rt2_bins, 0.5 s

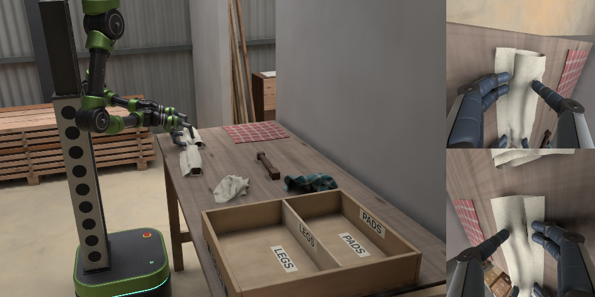R 396 -84 30, 62 -3 -79, -79 4 -62, 36, tips 0 -27 145, 12 26 146, -12 25 146. L 406 83 31, 62 -3 -79, 79 -4 62, 35, tips 0 27 145, 12 -26 146, -12 -26 146. Base. Camera 104 -1969 685, 23 91 -35, 97 -26 -4

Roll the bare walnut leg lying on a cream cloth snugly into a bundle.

0 118 129 127 128 132 128 181 128 128 128 128 127 129 128 129 128 118 129 127 128 132 128 181 128 128 128 128 128 128 128 128 128 128 128 128
